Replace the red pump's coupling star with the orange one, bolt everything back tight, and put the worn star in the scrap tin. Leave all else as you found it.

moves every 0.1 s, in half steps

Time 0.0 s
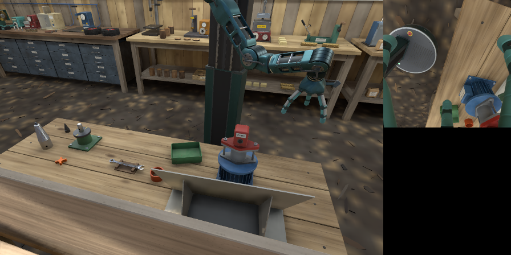C534 R617609450500600500448500415148t500416653i573542653m427542653e565563484

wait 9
Rt500501500i499499500m501499500
Rt500505500i493496501m507496501
Rt500514504i478487506m522487506
Rt500515504i478487505m522487505
Rt500515503i478487503m522487503
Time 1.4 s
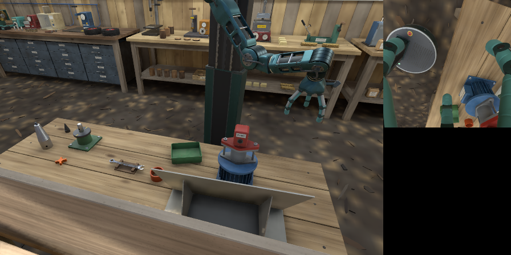C534 R617609450500600500448500415127t500425655i560535656m440535656e565563484

Ri478487501m522487501
Rt500507500i478487499m522487499
Rt500507499i479488497m521488497
Rt500509498i480488496m520488496
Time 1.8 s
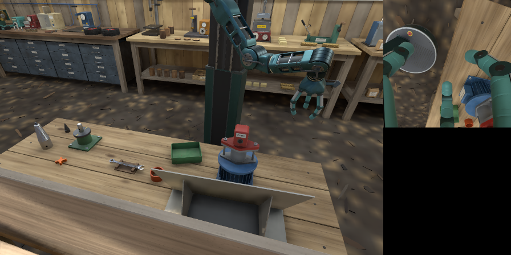C534 R617609450500600500448500415071t500439656i530518657m470518657e565563484

Rt500511497i482490496m518490496
Rt500511497i487493497m513493497
hold
hold
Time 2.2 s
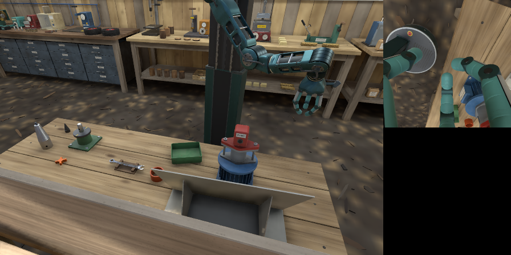C534 R617609450500600500448500415036t500452653i513508653m487508653e565563484

R500498500
R500492500e500492500
R500480500e500480500
R500476500e500474500
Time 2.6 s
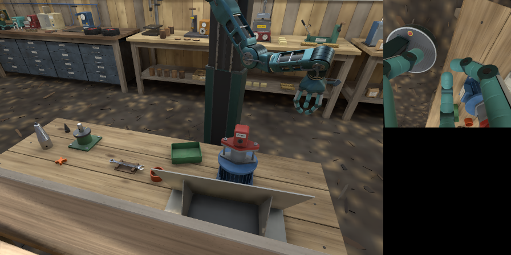C534 R617607450500600500448500415034t500453653i512507653m488507653e565561484

R500484500e500482500
hold
hold
hold
hold
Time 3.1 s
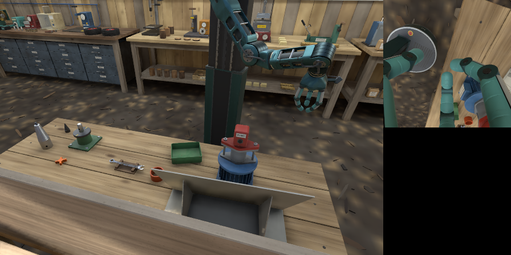C534 R617605450500600500448500415034t500453653i512507653m488507653e565559484

hold
R500500500499498498500
R503500498495494496500
R506500494492492496500
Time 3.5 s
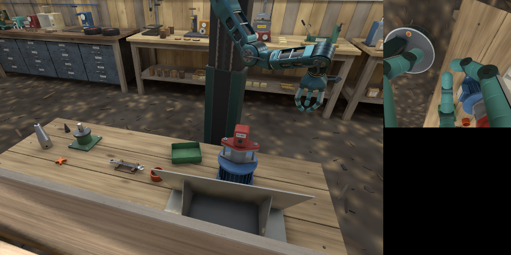C534 R618605450501600498450499414034t500453653i512507653m488507653e565559484

R509500492489488495500
R512502492487484492500
R515500490483480489500
R517498489479476487500
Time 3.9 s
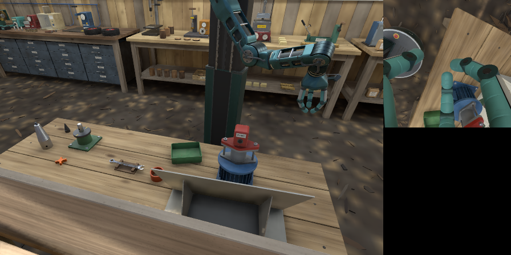C534 R620605447508599489460493409034t500453653i512507653m488507653e565560485

R521498488478472486500
R524496489477468487500
R526492488474464486500
R528490491471462486500
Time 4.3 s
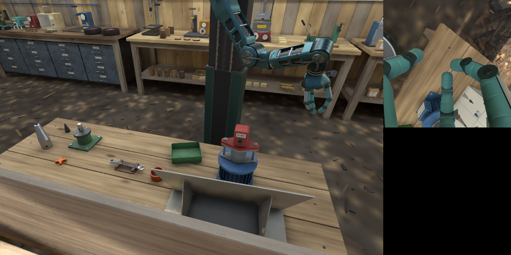C534 R626604444522594475481480404034t500453653i512507653m488507653e565561488

R530488495468458485500
R532484498467454483500
R532482501467450486500
R532480508465448487500
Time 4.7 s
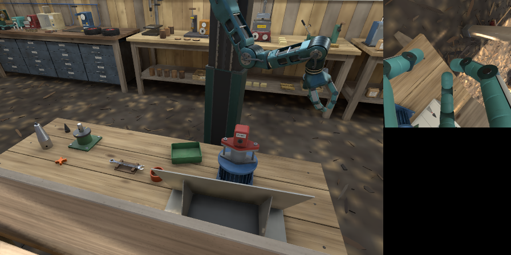C534 R634600443545582464513454412034t500453653i512507653m488507653e565564492

R530478513463444488500
R529478519463442488500
R527476526463440491500
R522478533462438494500
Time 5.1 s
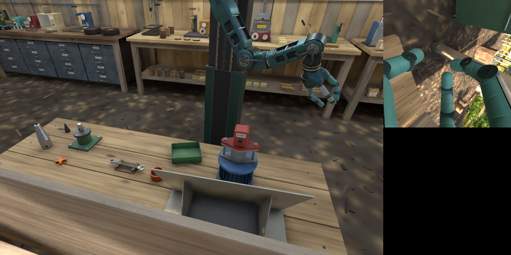C534 R640595447564569467539434436034t500453653i512507653m488507653e564567496

R518480538462436497500
R514482543461434499500
R507486546462434501500
R499488549462434504500
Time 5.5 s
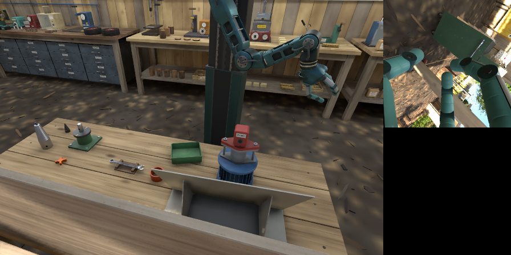C534 R643591457577561483559421481034t500453653i512507653m488507653e562569500

R491492552461434507500
R485496550463434510500
R479500548464434512500
R471504543466438513500
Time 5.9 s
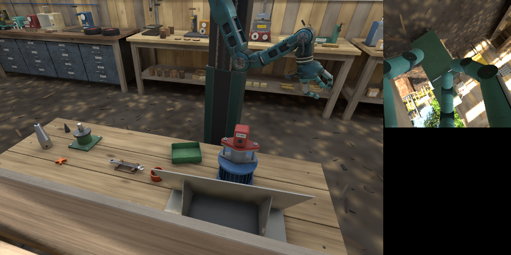C534 R640590469575566506559429539034t500453653i512507653m488507653e560572505

R464506540466440518500
R459506537466440520500
R456508532468442521500
R453508527469446523500
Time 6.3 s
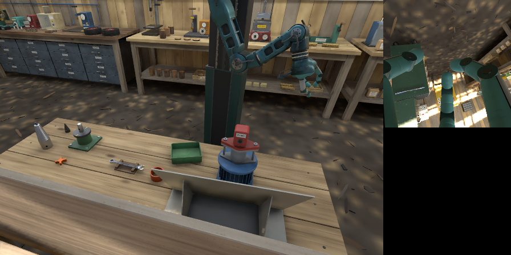C534 R630592477559579517543452576034t500453653i512507653m488507653e558574509

R450506519472450523500
R449506514473454525500
R450504512475456524500
R450504507476458525500
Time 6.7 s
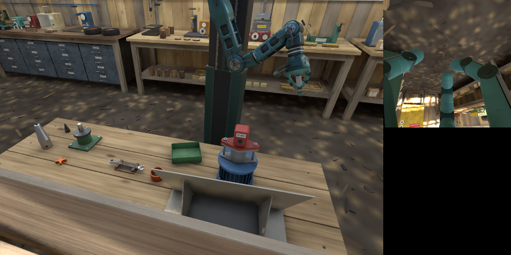C534 R619594480537591517520474595034t500453653i512507653m488507653e555576512

R452502503478462524500
R454498499479466523500
R456496498483470521500
R460496498484474520500
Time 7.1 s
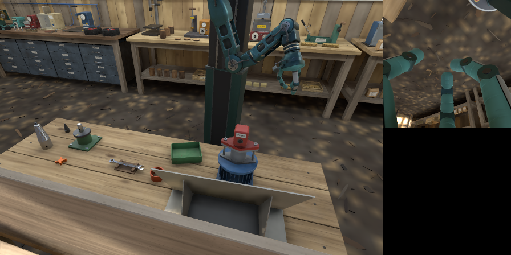C534 R608593479518598510499490600034t500453653i512507653m488507653e553577515

R465496497486476519500
R468496495488480518500
R472496494491484516500
R478496496492486513500
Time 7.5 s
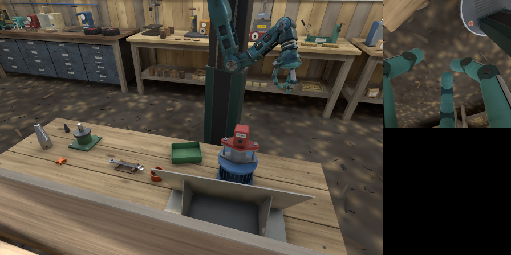C534 R602593478506600503486497599034t500453653i512507653m488507653e552578516

R482496498494490509500
R487496499496494508500
R493498500498496504500
hold
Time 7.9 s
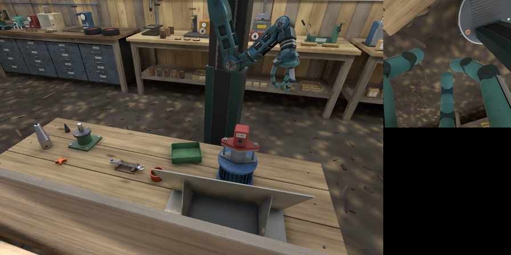C534 R599592478500600500481500598034t500453653i512507653m488507653e551578517

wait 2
B500500499
B501500493
B503500485
B506500476
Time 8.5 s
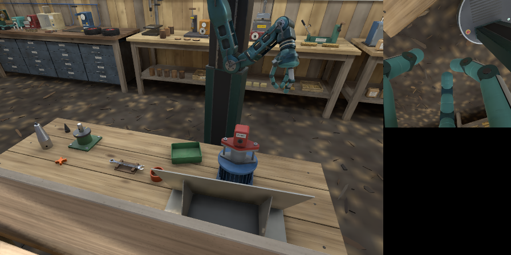C534 R598592477500600500482500598034t500453653i512507653m488507653e550578516

B507500468
B509500460
R498500497 B510500453
B512499447
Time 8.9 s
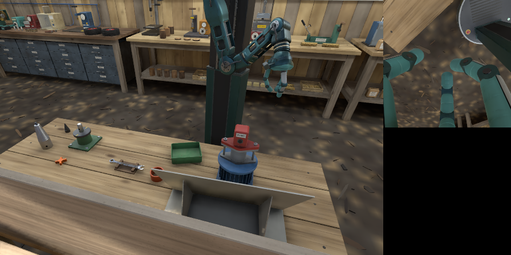C534 R587592466500600500494500600034t500453653i512507653m488507653e545578512

B513499440
R498498501 B514499435
B515499430
B516499426
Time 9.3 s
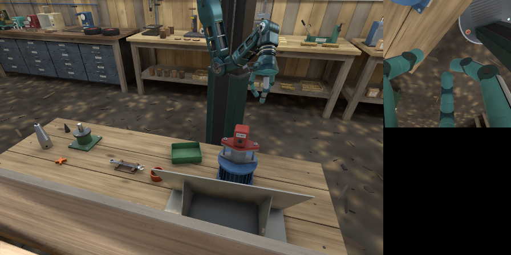C534 R567592453500600500513500599034t500453653i512507653m488507653e534578506

B517499422
B518499420
B518499418
B518498416
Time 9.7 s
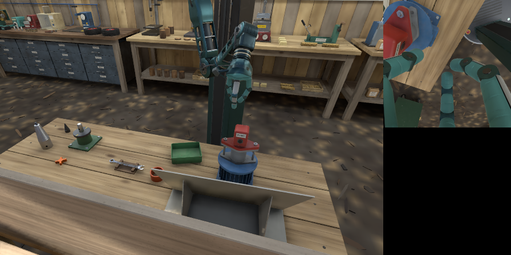C534 R539592443500600500536500593034t500453653i512507653m488507653e520578501

R498500501 B518498415
B518498418
B518498420
B517499423
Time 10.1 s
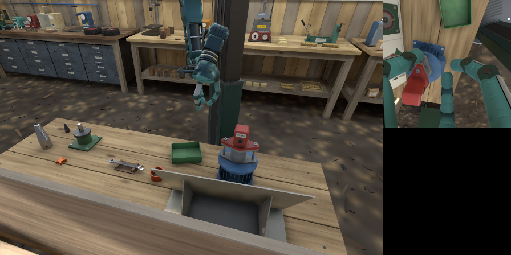C534 R512592439500600500556500583034t500453653i512507653m488507653e504578501

B517499425
B516499429
B514499433
B513499439
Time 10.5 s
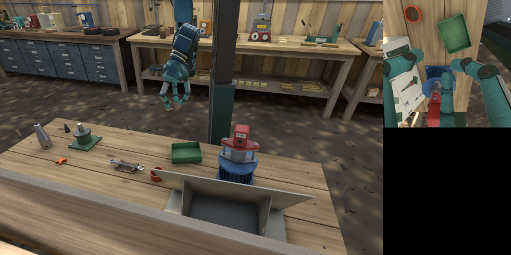C534 R482592443500600500574500567034t500453653i512507653m488507653e491578503

B512499446
B511499453
R502500499 B509499460
B507499467
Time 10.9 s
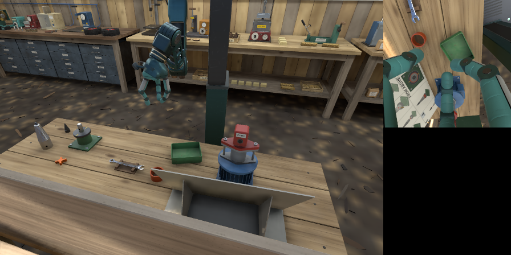C534 R464592448500600500583500555034t500453653i512507653m488507653e483578507

B505499475
B503499483
R504500499 B502499491
B498499497
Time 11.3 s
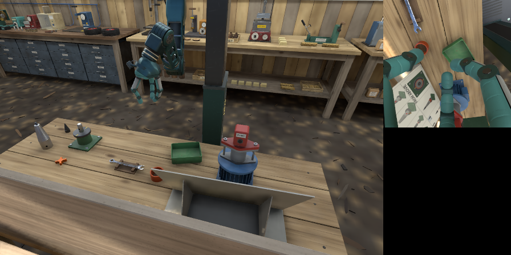C534 R458592450500600500586500550034t500453653i512507653m488507653e480578508

B490499499
B479499497
B469500492
B460500488
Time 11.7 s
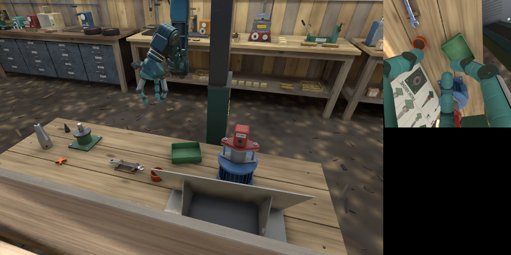C534 R465592449501600500586500550034t500453653i512507653m488507653e488578507

B452500487
B445501487
B440501485
B436501487
